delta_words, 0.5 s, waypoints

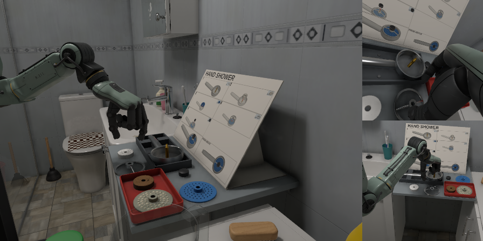R -162 238 686, 0 100 -1, 97 0 -23, 38, tips 19 17 149, 20 95 150, 8 53 89, -13 49 80. Base. Camera 342, -1 28 96, 100 2 0

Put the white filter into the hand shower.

R left 32 down 32 away 70 tipaway 1 cw 6 open 1t500500500i500500500m500500500r500500500 B500500500
